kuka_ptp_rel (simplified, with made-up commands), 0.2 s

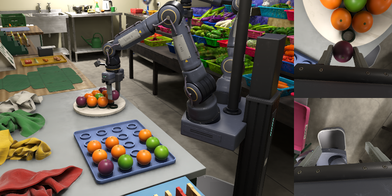R joints -2 6 19 78 -21 104 17, 385 -226 330, 0 0 -100, 0 -100 0, 110. L joints -14 20 -36 98 -9 60 -12, 431 356 91, 0 0 -100, 5 -100 0, 48. Torso joints 462. Base. Camera -442 1309 586, 54 -76 -37, -81 -58 0

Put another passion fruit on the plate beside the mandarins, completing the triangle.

R: PTP_REL {A1 -0.02, A2 -0.02, A3 0.01, A4 -0.05, A5 0.00, A6 0.06, A7 0.01}
L: PTP_REL {A1 -1.16, A2 2.59, A3 -0.59, A4 -1.54, A5 1.88, A6 -0.22, A7 -0.27}
L: GRIP(45.5)
